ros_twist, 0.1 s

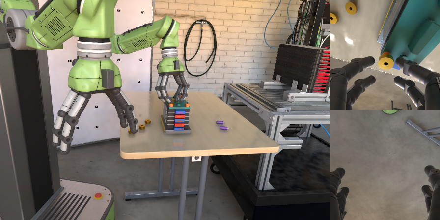R 411 -423 885, 0 0 -100, 61 79 0, 126, tips 18 -74 147, 18 74 147, -18 74 147, -18 -74 147. L 506 17 838, 18 -21 -96, 77 64 0, 34, tips 18 25 147, 18 -25 146, -18 -24 146, -18 24 146. Base. Camera 606 -846 1099, -14 93 -33, 98 17 5

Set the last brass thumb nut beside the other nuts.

right_twist: {linear: {x: 0.000, y: 0.000, z: 0.000}, angular: {x: 0.00, y: 0.00, z: 0.00}}
right_gripper: {position: 0.126}
right_thumb: {thumb_x: 0.000, thumb_y: 0.000, thumb_z: 0.000}
right_index: {index_x: 0.000, index_y: 0.000, index_z: 0.000}
right_middle: {middle_x: 0.000, middle_y: 0.000, middle_z: 0.000}
right_ring: {ring_x: 0.000, ring_y: 0.000, ring_z: 0.000}
left_twist: {linear: {x: -0.038, y: -0.013, z: -0.003}, angular: {x: 0.01, y: 0.03, z: -2.25}}
left_gripper: {position: 0.034}
left_thumb: {thumb_x: 0.000, thumb_y: 0.000, thumb_z: 0.000}
left_index: {index_x: 0.000, index_y: 0.000, index_z: 0.000}
left_middle: {middle_x: 0.000, middle_y: 0.000, middle_z: 0.000}
left_ring: {ring_x: 0.000, ring_y: 0.000, ring_z: 0.000}
cmd_vel: {linear: {x: 0.000, y: 0.000}, angular: {z: 0.00}}
